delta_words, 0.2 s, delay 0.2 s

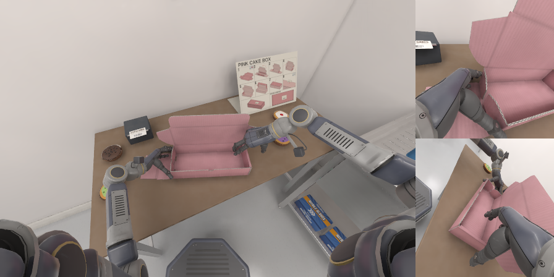R 174 522 366, -6 99 16, -100 -5 -6, 96, tips 15 -12 123, 24 106 124, 6 106 125, -10 40 66, -21 39 60. L -158 601 366, 78 62 9, 10 3 -100, 96, tips 24 35 110, 22 -117 119, 4 -121 122, -14 -123 115, -22 -94 107. Base. Head 0 50. Camera 630, 0 77 64, 100 0 0

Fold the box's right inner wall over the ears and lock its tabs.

R left 33 up 3 near 4 tipnear 1 tipright 1t500500500i500500500m500500500r500500500l501500499 L right 3 down 6 near 2 tipnear 1 cw 1t501501499i501502501m500500500r500501499l492500501 E501500
